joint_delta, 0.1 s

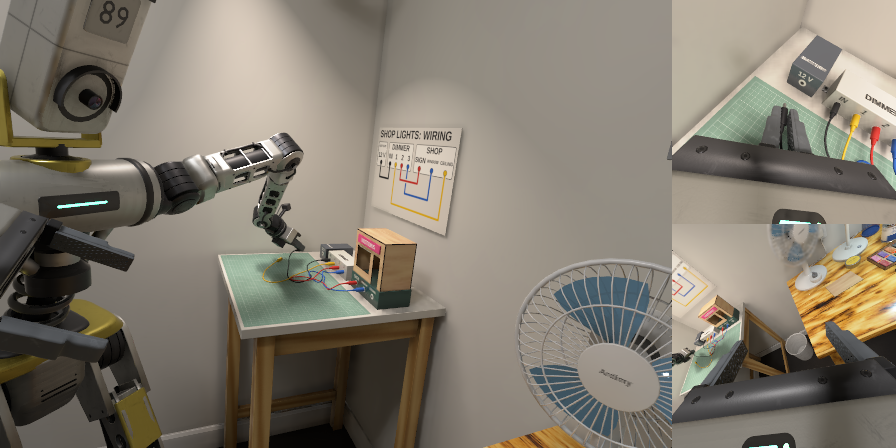R joints 28 36 5 144 -102 87 27, 370 -135 1090, 55 72 -43, 65 -69 -32, 110. L joints 134 61 99 96 -39 -52 52, 44 779 876, 24 76 -60, 95 -31 0, 11. Torso joints 374. Base. Camera 704 -347 1256, -41 88 -21, 89 44 9

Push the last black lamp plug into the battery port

L500551482412410450525489 B500500500
